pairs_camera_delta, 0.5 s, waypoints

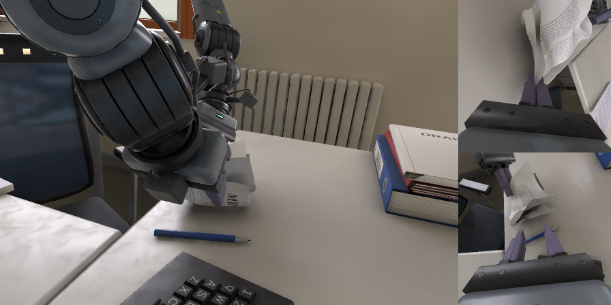R -37 46 440, 16 45 88, 95 18 -26, 40. L -51 34 638, -16 92 -36, -75 -35 -56, 6. Base. Camera 291, 7 -93 -36

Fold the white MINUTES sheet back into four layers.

R: position x=+9 y=+5 z=+45 rotation rx=+0.4 ry=+0.2 rz=-0.2 | L: position x=-1 y=+0 z=+0 grip=+1 | base forward=+0 left=+0 turn_left=+0.0
